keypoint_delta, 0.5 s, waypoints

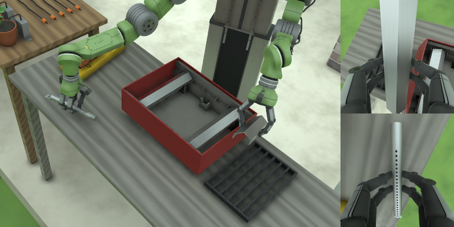R -292 1207 1151, -4 100 -3, -46 -4 -89, 15, tips 19 -15 146, 18 15 146, -18 15 146, -18 -16 146. L 359 1018 918, -19 86 -46, -88 6 47, 49, tips 18 32 146, 18 -33 146, -18 -33 146, -18 32 146. Base. Camera 1263, 6 73 69, 100 -8 0

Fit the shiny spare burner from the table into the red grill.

R649351521408475412437461437t500533481i500456469m500456470r500543471 L502499501512499492486501506t500466487i500548476m500548476r500452476 B500500500
